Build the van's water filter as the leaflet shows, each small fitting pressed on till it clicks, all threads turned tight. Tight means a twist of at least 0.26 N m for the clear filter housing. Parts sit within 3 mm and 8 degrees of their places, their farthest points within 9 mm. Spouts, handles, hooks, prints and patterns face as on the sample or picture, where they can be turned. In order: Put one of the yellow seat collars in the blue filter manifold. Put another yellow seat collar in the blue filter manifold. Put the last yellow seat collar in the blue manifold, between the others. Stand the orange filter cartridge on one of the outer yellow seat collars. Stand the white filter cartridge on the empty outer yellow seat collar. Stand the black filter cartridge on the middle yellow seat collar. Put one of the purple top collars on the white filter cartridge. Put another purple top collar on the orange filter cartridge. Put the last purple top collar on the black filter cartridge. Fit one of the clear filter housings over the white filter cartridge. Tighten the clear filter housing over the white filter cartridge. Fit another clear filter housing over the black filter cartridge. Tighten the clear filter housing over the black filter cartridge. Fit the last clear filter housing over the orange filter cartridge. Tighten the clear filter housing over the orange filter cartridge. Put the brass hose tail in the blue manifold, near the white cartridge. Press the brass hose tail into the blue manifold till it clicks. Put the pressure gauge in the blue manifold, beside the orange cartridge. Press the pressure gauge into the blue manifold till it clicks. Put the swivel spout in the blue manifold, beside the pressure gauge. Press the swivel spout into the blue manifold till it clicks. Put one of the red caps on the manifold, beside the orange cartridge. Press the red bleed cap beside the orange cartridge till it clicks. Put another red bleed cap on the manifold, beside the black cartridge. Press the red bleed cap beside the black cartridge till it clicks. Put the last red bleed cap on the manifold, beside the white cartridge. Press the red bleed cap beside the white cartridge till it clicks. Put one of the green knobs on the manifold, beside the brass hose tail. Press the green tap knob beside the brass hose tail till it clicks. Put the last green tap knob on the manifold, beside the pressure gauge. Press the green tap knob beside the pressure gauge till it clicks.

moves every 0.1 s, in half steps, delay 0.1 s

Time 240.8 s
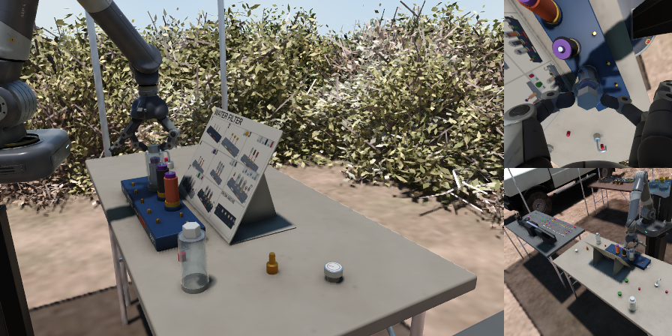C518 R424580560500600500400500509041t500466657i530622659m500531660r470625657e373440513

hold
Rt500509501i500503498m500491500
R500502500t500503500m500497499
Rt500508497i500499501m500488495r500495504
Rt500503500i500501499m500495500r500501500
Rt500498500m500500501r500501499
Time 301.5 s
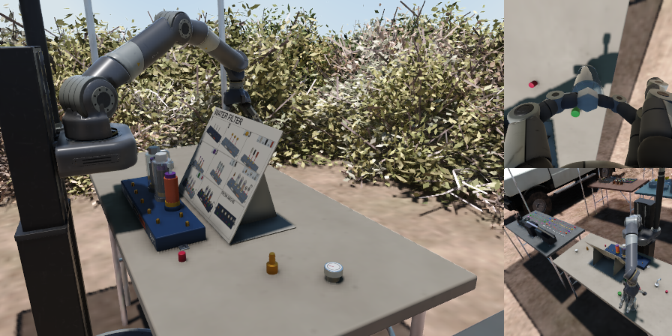C518 R487586673500600500587500549025t500474657i530609670m500523659r470606671e440484592

R490426464500484500500i500499500r500495503
R488422453500478500500r500494503
R488422442498474499500i500498501
R486426437498472499500i500495503r500496502
R484428436499470502500i500494504r500496502
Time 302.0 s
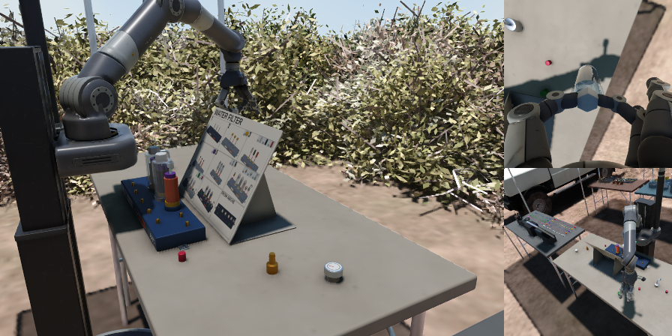C518 R484565659501600501575499567025t500474657i530606671m500523659r470600674e435466578

R485428434499468502500
R485428434497468501500
R485428434497470501500i500501499r500498501
R485428434497470501500
R485428434497470501500
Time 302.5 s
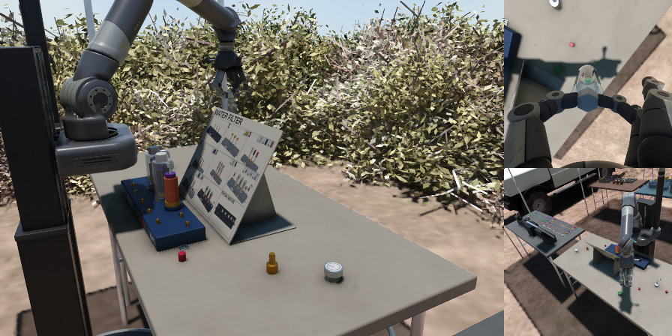C518 R480546641500600501552499586025t500474657i530602673m500523659r470596676e428450561

R485428434497470501500i500498501r500499500
R484428436499470502500
R484428436499470502500
R485428434497470501500
R485428434498470499500
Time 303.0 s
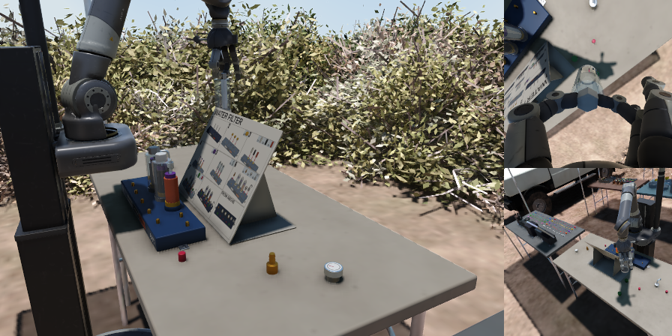C518 R475526623500600501525499597025t500474657i530601674m500523659r470595676e417441545

R485430434497468501500
R484434431497468501500
R485444430499468502500
R482458426499466502500
R482474424497464501500
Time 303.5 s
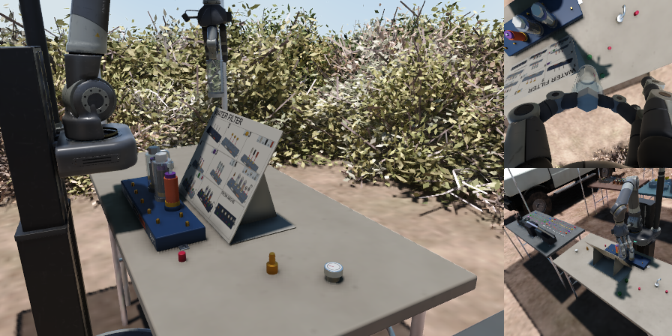C518 R470510604500600501494499600025t500474657i530601674m500523659r470595676e403436531

R485492430497468501500
R489506440497472501500
R493512458498480499500
R495512474500488500500
R496506488
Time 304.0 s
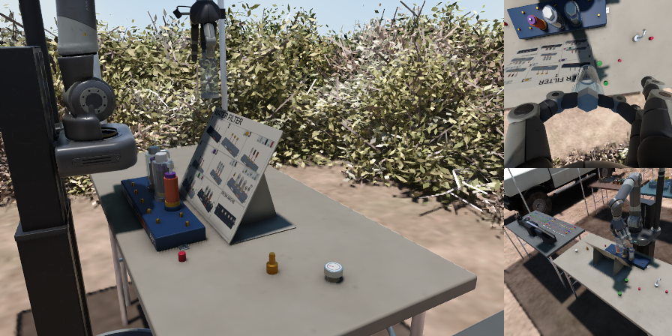C518 R467511590500600501471499596025t500474657i530601674m500523659r470595676e393435524

hold
R500500500497500501500
hold
hold
hold
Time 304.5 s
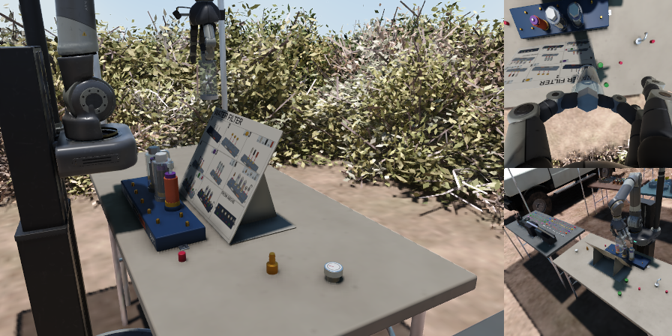C518 R467511589500600500470500595025t500474657i530601674m500523659r470595676e394435524

B496500494
B490500482
R499498497 B483501467
B476501454
B470501445
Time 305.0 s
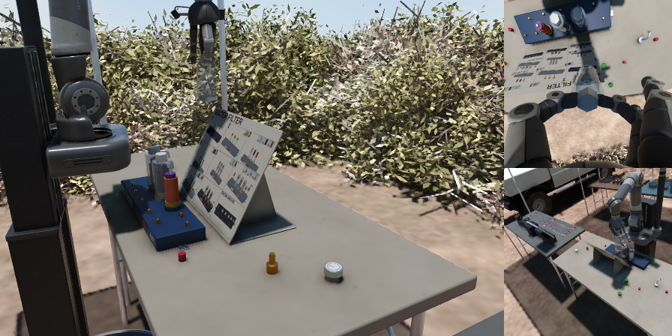C518 R467511579500600500479500598025t500474657i530601674m500523659r470595676e388435521

B466502437
R498498500 B463503429
B461503427
R500500498 B459503427
B460503427
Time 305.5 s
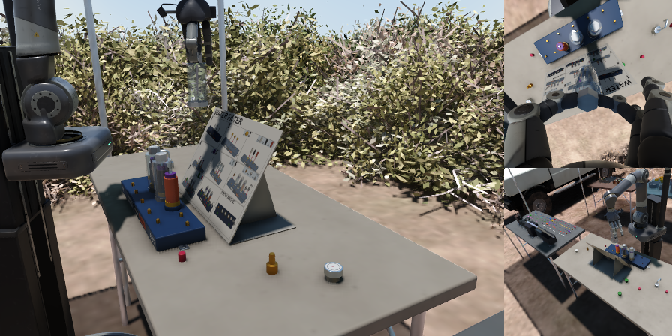C518 R460511548500600500505500600025t500474657i530601674m500523659r470595676e369435513

B462503429
B465503436
B469502445
B474502455
B480501465
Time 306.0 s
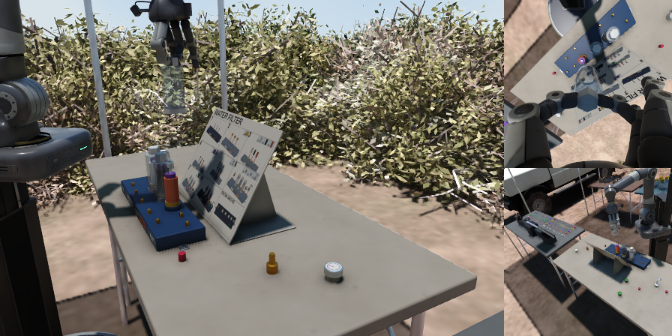C518 R447511524500600500529500596025t500474657i530601674m500523659r470595676e350435511

R502500502 B487501478
B494501490
R503500503
hold
hold
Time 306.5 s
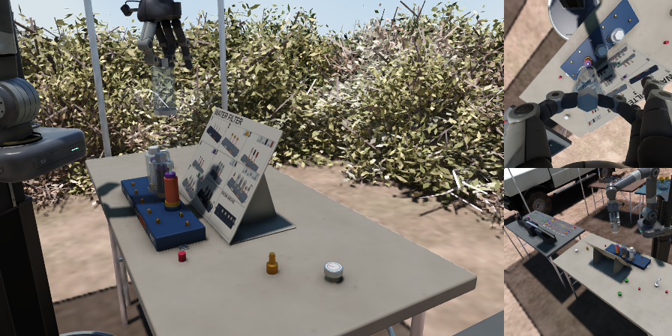C518 R445511520500600500532500595025t500474657i530601674m500523659r470595676e347435511

hold
R496506501
R496516501
R494532500
R494550500
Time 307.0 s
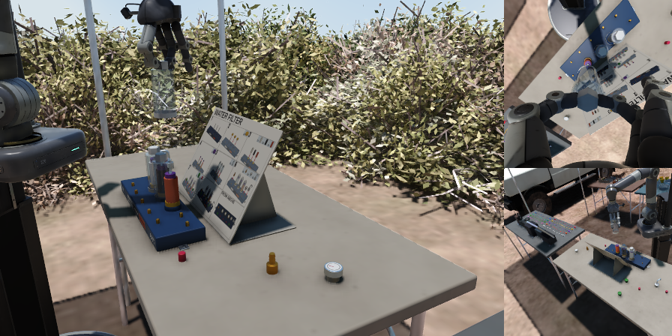C518 R444515520499600500533500595025t500474657i530601674m500523659r470595676e347435511

R496570501
R500582500
R500588500
R499586498
R498578501
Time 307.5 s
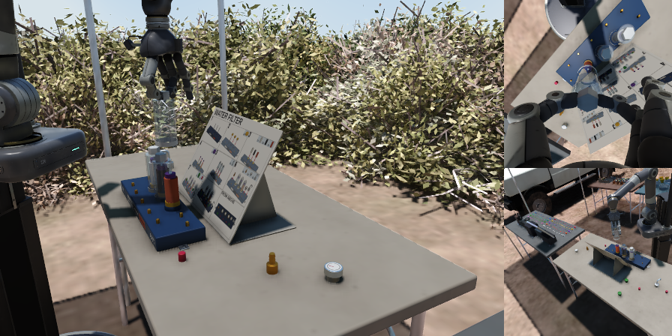C518 R444537520499600500533501595025t500474657i530601674m500523659r470595676e352435511

R498564501
R500546500
R500528500
R498512501
hold
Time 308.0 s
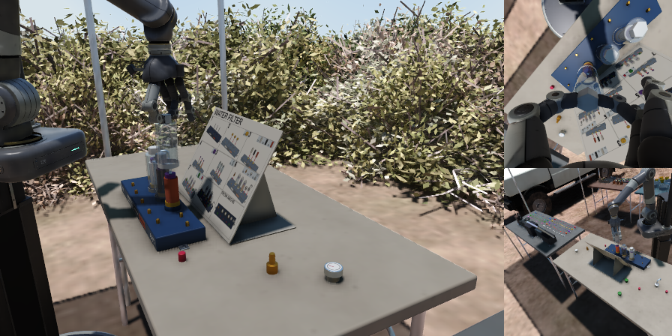C518 R444549521499600500533500595025t500474657i530601674m500523659r470595676e356436510

hold
hold
R501510498
R502524499
R502538499
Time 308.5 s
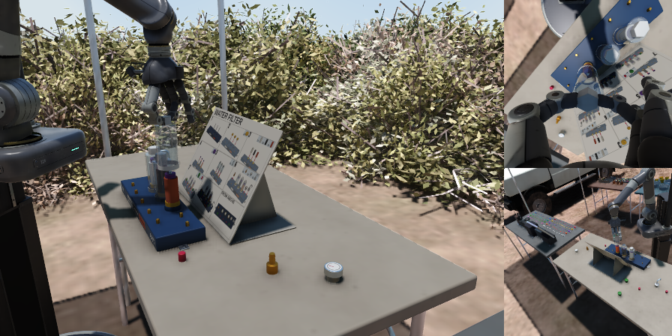C518 R444551521499600500533500595025t500474657i530601674m500523659r470595676e357436510

R502548499
R500558500
R500564500
R500562500
R500556500
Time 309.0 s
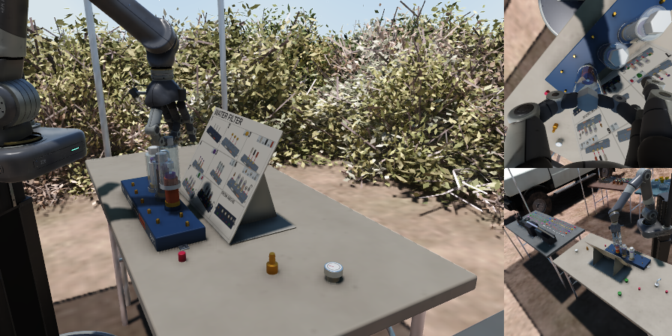C518 R444568521499600500533500595025t500474657i530601674m500523659r470595676e367438510

R498546501
R498540499
R499530498
R500520500
R498514501
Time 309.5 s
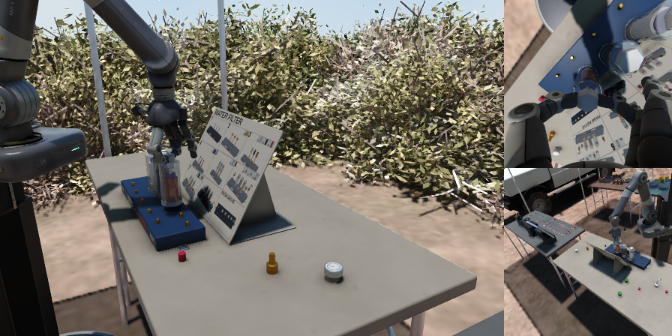C518 R444578520499600500533500594025t500474657i530601674m500523659r470595676e374440509

R500510500499498498500
R500506500
hold
hold
R500502500500542500500
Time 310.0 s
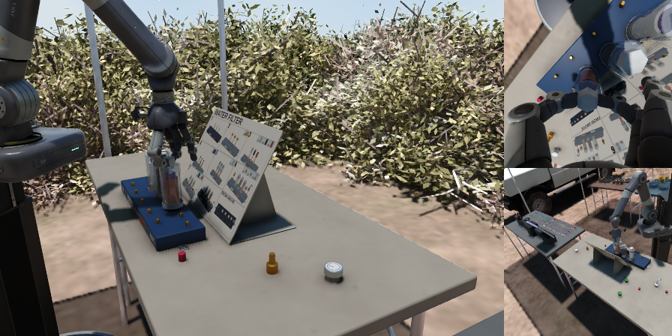C518 R444579521500600500532500595025t500474657i530601674m500523659r470595676e375440509

R498502501500584500500
R498502501500598500500
R498502499501600502500
R498502499501600502500
R498502499498600501500
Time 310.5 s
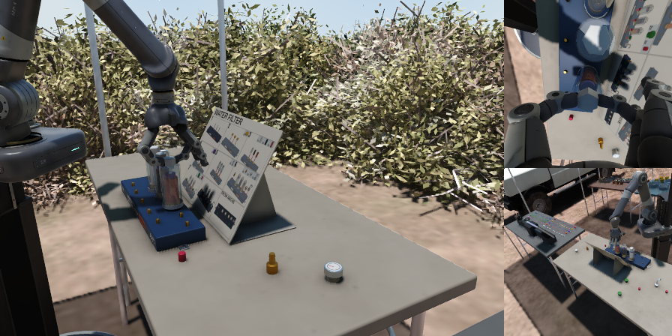C518 R444579520500600501593500536025t500474657i530601674m500523659r470595676e375440512

R498502499498600501500
R496502499500602500500
R496502499501600502500
R496502499501600502500
R496502499500600500500
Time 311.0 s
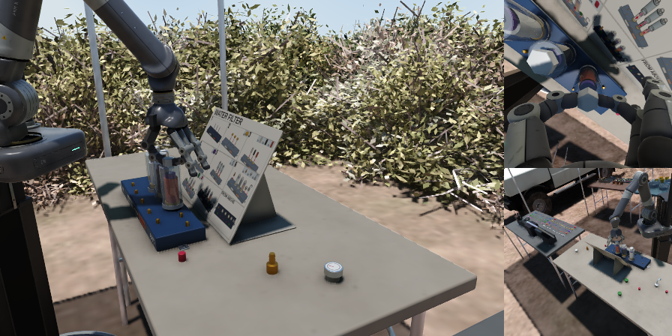C518 R444579520500600500583500444025t500474657i530601674m500523659r470595676e375440514

R496502499500600500500
R496502501501600502500
R496502501501600502500
R496502501500600500500t500516493i500499500m500471483r500499500
R496502501500600500500
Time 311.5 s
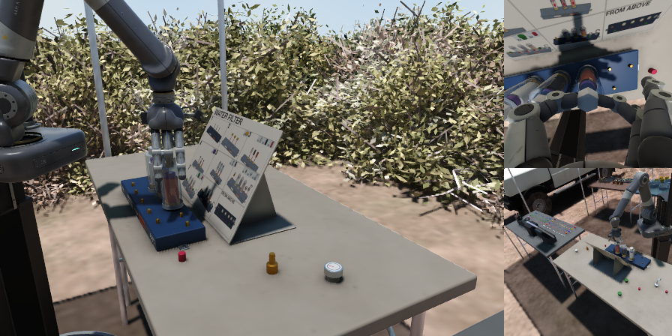C518 R444580520500600500503500400025t500474657i530600674m500523659r470595676e374440517

R496502501500600500500i500498501
R496502501500600500500i500497501
R496502501502600499500
R498502501502600499500
R499502502500600500500t500517492i500498501
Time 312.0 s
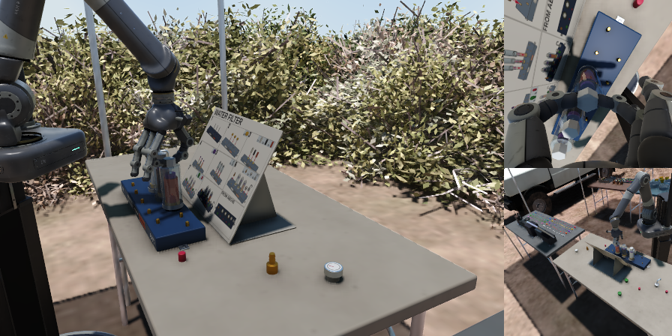C518 R444580520500600500420501440025t500474657i530596676m500522659r470594676e374440520

R499502502500594500500
R499502502500558500500
hold
hold
R498502501500500500500
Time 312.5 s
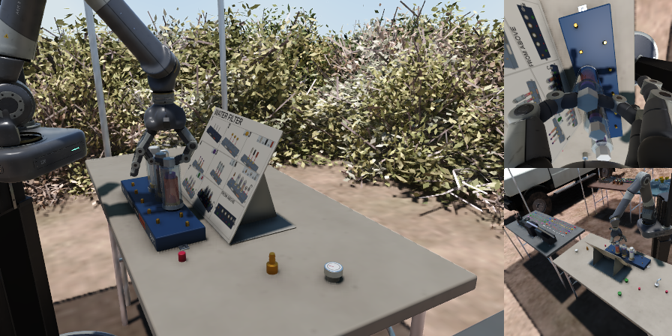C518 R444580520500600500402500481025t500474657i530595676m500523659r470594676e374440521

Rt500513494m500477488
R498500501t500504498m500491497
Rt500499500m500500501
Rt500498500m500502500
R501500502t500497500m500503500
R500500500t500496500m500504499
R500498500500492500500t500494500i500515492m500507500r500514493
R500494500500456500500t500496500i500519489r500520489
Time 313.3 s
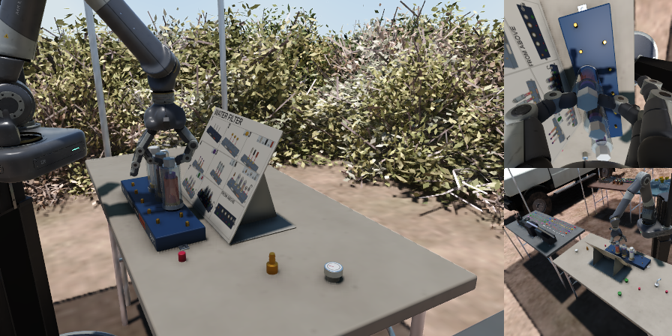C518 R444580520500600500402500480034t500469657i530595676m500526659r470594676e374440521

R500492500500418500500t500498501i500519489m500503501
R500492500500402500500i500516489r500515490
R500494500500400500500i500511491r500512491
R500494500502402499500i500507494r500509493
R499494498500402500500i500504496r500505495
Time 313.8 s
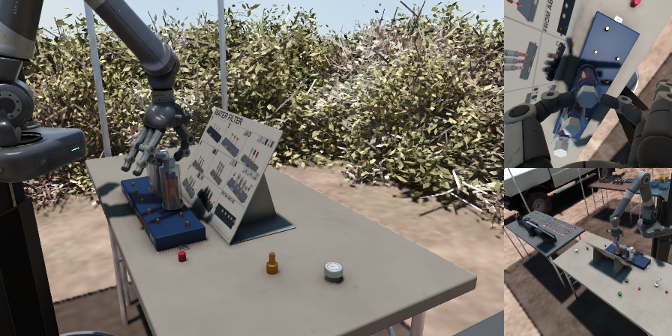C518 R444578520500600500447500415041t500466658i530621660m500531660r470621660e373440518

R500496500500402500500
R501498502501402502500
R500498500500402500500i500501499
R499498498500402500500r500501500
R498498499500402500500
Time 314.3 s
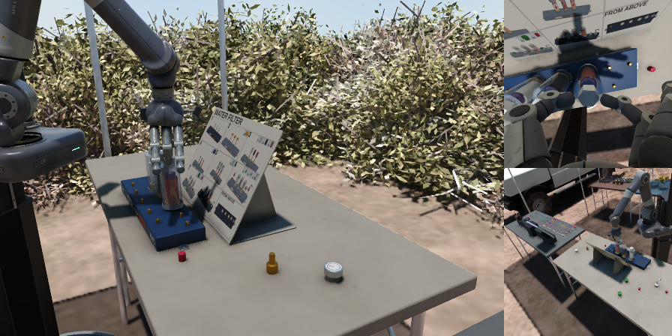C518 R444577520500600500538500408041t500466658i530624657m500531660r470624657e372439515

R500498500500402500500
R500498500500402500500
R500500500501402502500
R500502500501402502500
R502502499500402500500
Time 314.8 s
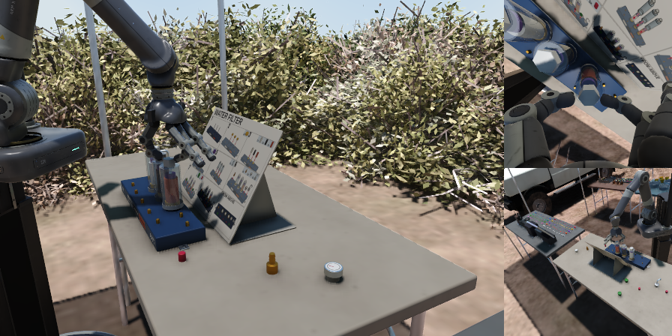C518 R443577520500600500597500478041t500466658i530624657m500531660r470625657e373439513

R500502500502402499500
R498502501502402499500
R499504498500402500500
R500506500500402500500
R500508500500402500500
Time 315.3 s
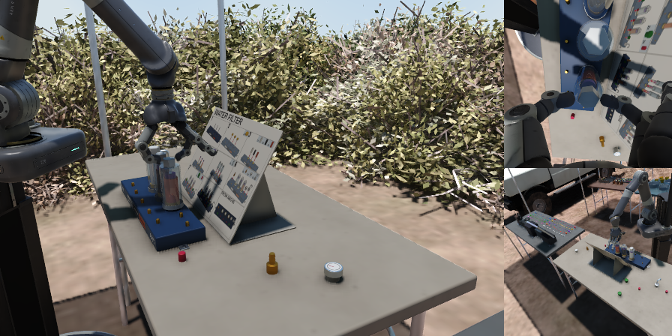C518 R444578520500600500575500567041t500466658i530624657m500531660r470625657e373440511

R500508500500412500500
R500504500500448500500
hold
R500500500
hold
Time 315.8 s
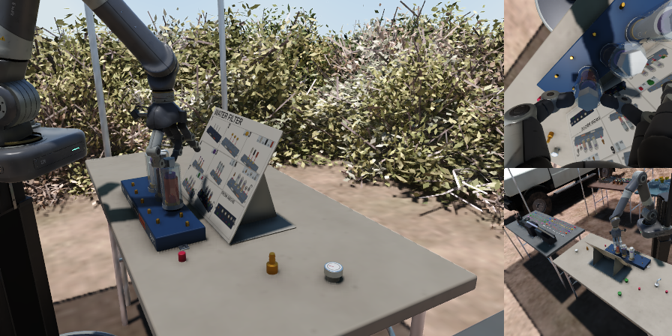C518 R444579520500600500532500595041t500466658i530624657m500531660r470625657e374440510

Rt500506500m500495500
R500502500t500509500m500492500
Rt500506498i500498502m500492497r500498501
Rt500502500i500501500m500497500r500500499
Rt500500499i500500501m500494498r500500499
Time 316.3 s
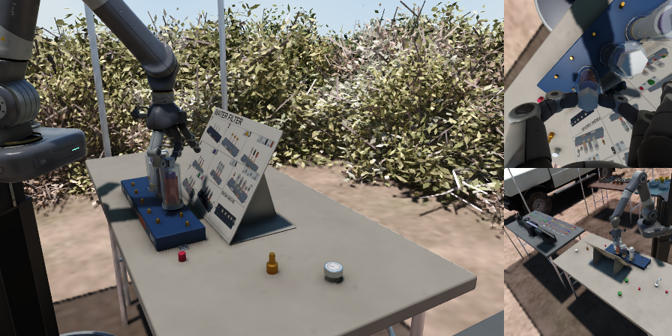C518 R444579520500600500532500595029t500472658i530624658m500525660r470623658e375440510

Rt500508496i500494505m500483492r500496504
R500500500500510500500t500515492m500474485r500495504
R499500498500546500500t500516492i500491507m500473484r500492506
R499498498500582500500t500518492i500494504m500472484r500492506e498500515
R499498496500598500500t500517492i500497502r500492506
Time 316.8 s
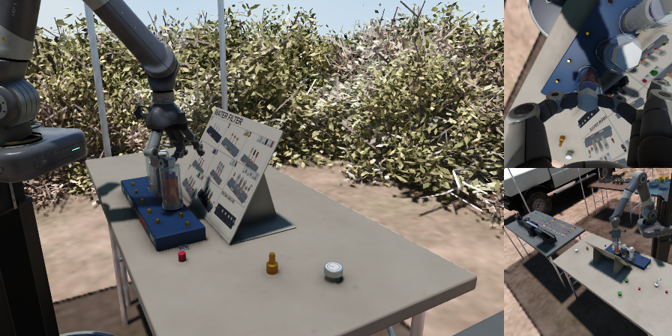C518 R444579521500600500561500579025t500474657i530610669m500523659r470616664e375440511

R499500496500600500500i500499500m500471484r500492505
R499500496500598500500r500492505
R499500496500598500500i500502498r500492505
R499500496500600500500r500492505
R497500497500600500500r500492504
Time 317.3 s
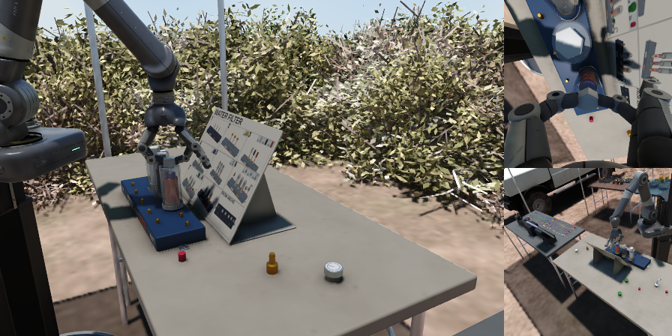C518 R444579521501600500600499495025t500475657i530602674m500523660r470604672e374440514

R497500497501600502500m500471483r500491504
R497500497501598502500
R495500497500598500500
R495500497500598500500
R496500499501600502500
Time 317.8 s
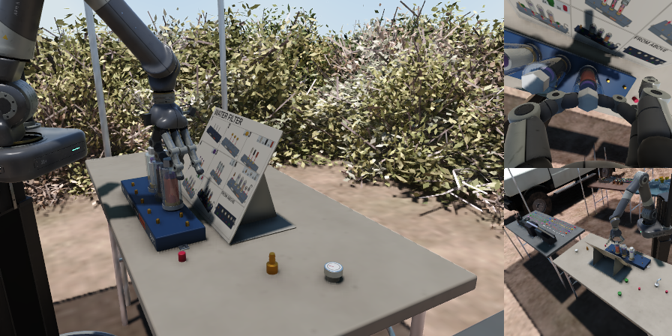C518 R444580520500600500555500416025t500475657i530602674m500523660r470595676e374440516

R496500499500600500500
R494500500500598500500
R494500500500598500500
R494500502500600500500
R494500502500600500500
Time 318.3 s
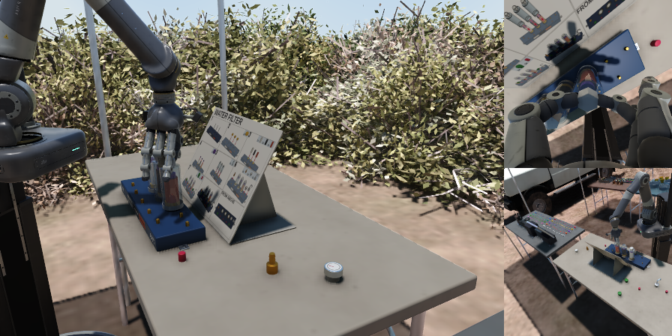C518 R444580520500600500463500407025t500475657i530602674m500523660r470595676e374440519

R494500502500598500500
R497500503500598500500
R497500503500598500500
R497500503500588500500
R497500503500554500500
